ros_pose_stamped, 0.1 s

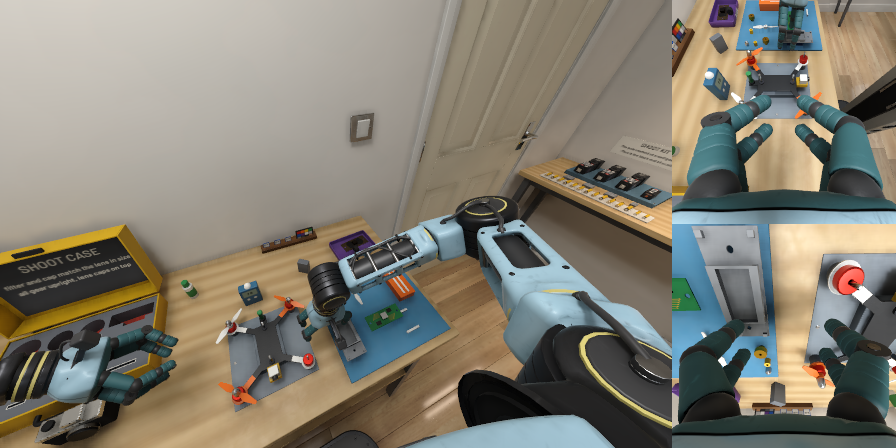R 382 -121 875, 16 1 -99, 1 100 1, 83, tips 19 -49 131, 19 50 131, -19 50 131, -19 -48 131. L 394 193 989, -2 -79 -62, -100 2 0, 26, tips 19 21 131, 19 -21 131, -19 -21 131, -19 21 131. Base. Camera 129 -35 1456, 67 -32 -67, -42 -91 0
right_pose: {position: {x: 0.3818, y: -0.1205, z: 0.8746}, orientation: {x: 0.004, y: 0.997, z: 0.004, w: 0.080}}
right_gripper: {position: 0.0826}
right_thumb: {thumb_x: 0.0187, thumb_y: -0.0488, thumb_z: 0.1308}
right_index: {index_x: 0.0186, index_y: 0.0500, index_z: 0.1311}
right_middle: {middle_x: -0.0186, middle_y: 0.0500, middle_z: 0.1312}
right_ring: {ring_x: -0.0186, ring_y: -0.0482, ring_z: 0.1308}
left_pose: {position: {x: 0.3942, y: 0.1930, z: 0.9890}, orientation: {x: 0.630, y: -0.642, z: 0.306, w: 0.312}}
left_gripper: {position: 0.0256}
left_thumb: {thumb_x: 0.0186, thumb_y: 0.0209, thumb_z: 0.1312}
left_index: {index_x: 0.0186, index_y: -0.0209, index_z: 0.1311}
left_middle: {middle_x: -0.0186, middle_y: -0.0211, middle_z: 0.1314}
left_ring: {ring_x: -0.0186, ring_y: 0.0211, ring_z: 0.1311}
base: {forward: 0.0000, left: 0.0000, turn_left: 0.000}

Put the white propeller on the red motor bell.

right_pose: {position: {x: 0.4134, y: -0.1769, z: 0.8645}, orientation: {x: 0.007, y: 0.999, z: 0.000, w: 0.045}}
right_gripper: {position: 0.0605}
right_thumb: {thumb_x: 0.0187, thumb_y: -0.0342, thumb_z: 0.1177}
right_index: {index_x: 0.0186, index_y: 0.0375, index_z: 0.1211}
right_middle: {middle_x: -0.0186, middle_y: 0.0380, middle_z: 0.1217}
right_ring: {ring_x: -0.0186, ring_y: -0.0331, ring_z: 0.1166}
left_pose: {position: {x: 0.3943, y: 0.1930, z: 0.9888}, orientation: {x: 0.630, y: -0.643, z: 0.306, w: 0.311}}
left_gripper: {position: 0.0255}
left_thumb: {thumb_x: 0.0186, thumb_y: 0.0210, thumb_z: 0.1313}
left_index: {index_x: 0.0186, index_y: -0.0206, index_z: 0.1314}
left_middle: {middle_x: -0.0186, middle_y: -0.0217, middle_z: 0.1312}
left_ring: {ring_x: -0.0186, ring_y: 0.0216, ring_z: 0.1315}
base: {forward: -0.0001, left: 0.0000, turn_left: 0.000}
